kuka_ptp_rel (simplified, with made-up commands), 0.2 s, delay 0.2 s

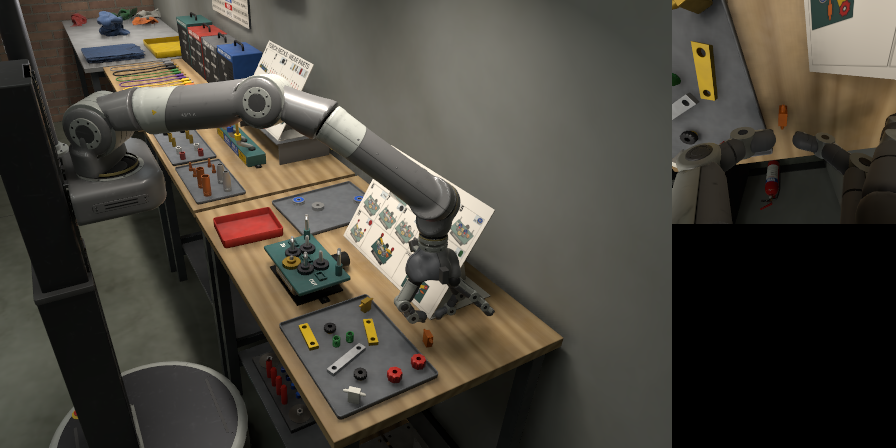R joints 36 73 -14 48 -10 64 -49, 602 -535 74, -2 -14 -99, 98 -22 1, 19, tips 0 -22 158, 30 124 157, 0 20 161, -30 125 157. Torso joints 868. Base. Camera -6 -1231 863, 40 75 -52, 89 -47 1

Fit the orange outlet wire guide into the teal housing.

PTP_REL {A1 -0.42, A2 -0.09, A3 -0.28, A4 0.59, A5 -0.08, A6 -0.87, A7 0.81}
